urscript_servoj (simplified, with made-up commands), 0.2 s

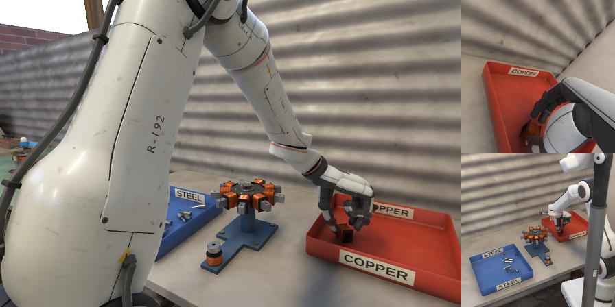R joints -10 21 110 -78 42 92, 697 -8 52, 11 -9 -99, 76 -64 14, 35, tips 21 38 176, 34 95 178, 9 95 178, -14 58 89, -31 56 81. Torso joints 519. Base. Camera 33 -207 414, 71 66 -24, 67 -74 -3
servoj([-0.1690, 0.3727, 1.9205, -1.3681, 0.7277, 1.6073])
rq_move(189)
set_thumb([0.021, 0.038, 0.176])
set_index([0.034, 0.095, 0.178])
set_middle([0.009, 0.095, 0.178])
set_ring([-0.014, 0.058, 0.089])
set_little([-0.031, 0.056, 0.081])
set_torso([0.519])
set_base([0.000, 0.000, 0.0000])

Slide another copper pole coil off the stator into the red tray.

servoj([-0.1781, 0.3083, 1.9118, -1.2873, 0.7506, 1.4788])
rq_move(190)
set_thumb([0.021, 0.038, 0.177])
set_ring([-0.014, 0.058, 0.092])
set_little([-0.030, 0.056, 0.083])
set_base([0.000, 0.000, -0.0002])
